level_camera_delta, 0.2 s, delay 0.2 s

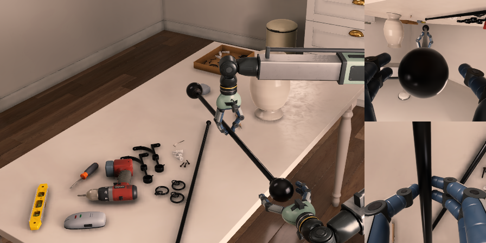R 129 1005 1692, 1 100 -3, -96 0 -29, 12, tips 0 -15 145, 12 14 146, -12 14 147. L 250 980 1272, -27 9 96, -96 5 -28, 98, tips 0 58 145, 12 -57 146, -12 -57 146. Camera 1127, -2 50 87, 100 4 0

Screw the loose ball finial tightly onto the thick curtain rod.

R500499500500500500488t500526486i500477488m500475487 L500500500500500500487t500494500i500508500m500509500
